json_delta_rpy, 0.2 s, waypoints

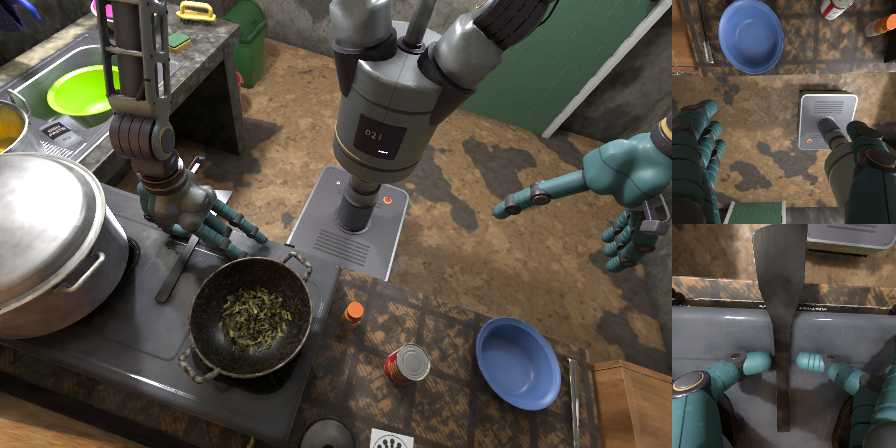R 668 -351 109, -1 3 -100, -8 100 3, 36, tips 0 -34 208, 37 164 207, 0 30 210, -37 164 207. L 481 426 384, 0 0 -100, 0 -100 0, 202, tips 0 120 232, 37 -117 234, 0 -117 234, -37 -117 234. Camera 975 27 877, -54 -6 -84, -32 94 14

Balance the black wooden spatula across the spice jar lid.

{"right": {"position": {"x": 0.1, "y": -0.1, "z": 0.2}, "rotation": {"roll": 0.1, "pitch": 0.0, "yaw": 0.0}, "grip": 0.17, "thumb": {"thumb_x": 0.0, "thumb_y": 2.0, "thumb_z": 0.0}, "index": {"index_x": 0.0, "index_y": 0.8, "index_z": 0.2}, "middle": {"middle_x": 0.0, "middle_y": -1.0, "middle_z": 0.0}, "ring": {"ring_x": 0.0, "ring_y": 0.8, "ring_z": 0.2}}, "left": {"position": {"x": -0.3, "y": -0.1, "z": 0.2}, "rotation": {"roll": 0.0, "pitch": -0.1, "yaw": 0.0}}}
